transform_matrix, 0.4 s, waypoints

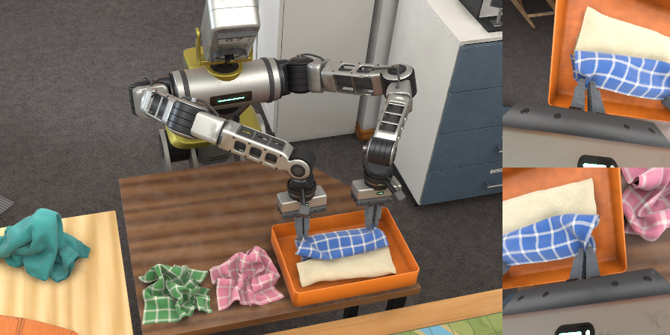R 526 72 861, 17 3 -99, -3 -100 -3, 3. L 536 252 862, 16 -5 -99, -5 -100 4, 7. Base. Camera 1632 -407 2164, -71 22 -67, 28 96 2
right matrix: 0.986 -0.032 0.167 0.526 -0.037 -0.999 0.027 0.072 0.165 -0.033 -0.986 0.861; gripper: 0.003
left matrix: 0.985 -0.055 0.165 0.536 -0.048 -0.998 -0.045 0.252 0.167 0.036 -0.985 0.862; gripper: 0.007
base: 0.000 0.000 0.000

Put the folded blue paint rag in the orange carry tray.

right matrix: 0.999 -0.035 0.007 0.507 -0.035 -0.999 0.031 0.073 0.006 -0.031 -1.000 0.834; gripper: 0.001
left matrix: 0.999 -0.048 0.001 0.517 -0.048 -0.998 -0.034 0.253 0.003 0.034 -0.999 0.834; gripper: 0.005
